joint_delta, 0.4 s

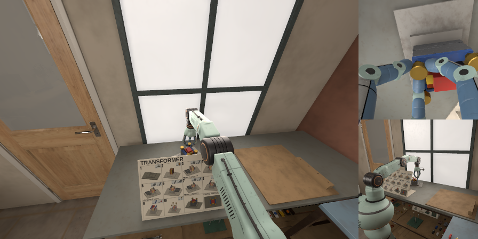R joints -3 68 29 1 81 -163, 698 38 107, -3 2 -100, -97 26 4, 21, tips 0 -18 146, 16 10 147, -16 10 147. Torso joints 321. Base. Camera 56 198 734, 84 -11 -53, -13 -99 0

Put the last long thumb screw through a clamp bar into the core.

R500501498500500500505t500497500i501500500m498500499 B500500500
